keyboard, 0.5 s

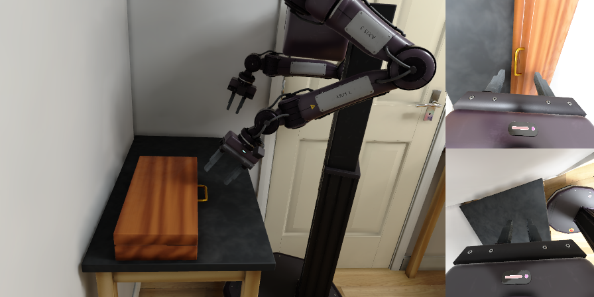R 70 435 1363, -31 95 4, 94 32 -13, 30. L 15 473 862, -60 80 -5, -80 -60 -6, 63. Base. Camera 600, 3 41 91, 100 -6 0

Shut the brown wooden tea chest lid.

R> s1 L> d6 r32 w1 e1 l1 z17
